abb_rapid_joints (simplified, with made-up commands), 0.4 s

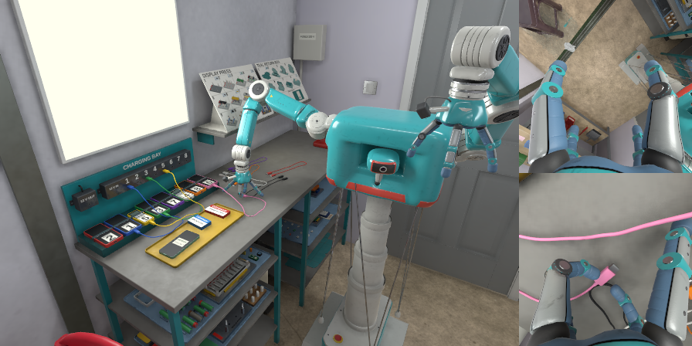R joints 39 116 -92 118 -88 35 -10, 191 -576 11, 0 0 -100, -94 -34 0, 24, tips 0 -19 111, 96 0 108, 0 19 111, -93 0 112. L joints 127 36 -104 30 -52 113 -69, 538 218 488, 0 -1 -100, 0 -100 1, 126, tips 0 73 123, 73 0 123, 0 -73 123, -73 0 123. Torso joints 513. Base. Camera 1248 224 741, -75 -50 -42, -55 84 -2
T_ROB_R: MoveAbsJ [38.7,116.0,-91.5,118.4,-88.0,35.1,-10.2], v10, fine, tool0;
T_ROB_R: g_MoveTo 24.5;
T_ROB_R: Set_thumb [0.0,-18.8,111.0];
T_ROB_R: Set_index [96.4,0.0,108.4];
T_ROB_R: Set_middle [0.0,19.1,111.4];
T_ROB_R: Set_ring [-92.5,0.0,111.8];
T_ROB_L: MoveAbsJ [126.9,35.5,-104.2,30.0,-51.7,113.4,-69.1], v10, fine, tool0;
T_ROB_L: g_MoveTo 126.1;
T_ROB_L: Set_thumb [0.0,72.7,123.1];
T_ROB_L: Set_index [72.8,0.0,123.1];
T_ROB_L: Set_middle [0.0,-72.7,123.1];
T_ROB_L: Set_ring [-72.8,0.0,123.1];
Set_torso [512.8];
Set_base [0.0,0.0,0.0];

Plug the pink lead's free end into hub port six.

T_ROB_R: MoveAbsJ [37.6,113.7,-92.1,116.9,-90.0,33.4,-9.0], v40, fine, tool0;
T_ROB_R: g_MoveTo 24.4;
T_ROB_R: Set_thumb [0.0,-19.4,110.6];
T_ROB_R: Set_index [96.3,0.0,108.6];
T_ROB_R: Set_middle [0.0,19.2,110.7];
T_ROB_R: Set_ring [-95.3,0.0,109.0];
T_ROB_L: MoveAbsJ [126.9,35.3,-104.2,29.7,-51.7,113.5,-69.2], v10, fine, tool0;
T_ROB_L: Set_middle [0.0,-72.8,123.1];
Set_base [-0.1,0.0,0.0];
